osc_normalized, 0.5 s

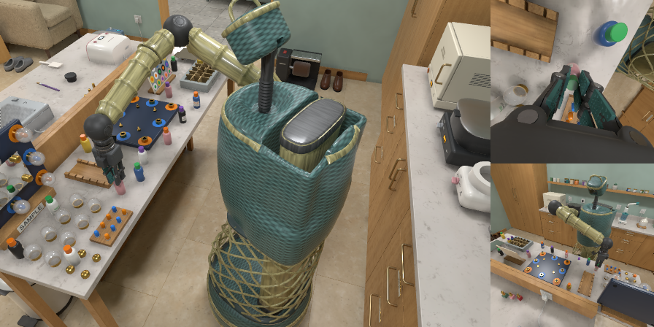R 436 367 89, 0 0 -100, -93 -38 0, 18. Base. Camera -458 755 1015, 43 -57 -70, -78 -63 2

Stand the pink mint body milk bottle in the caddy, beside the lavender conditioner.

[0.017, -0.055, 0.541, 0.000, 0.000, 0.000, 0.79, 0.000, 0.000, 0.000]
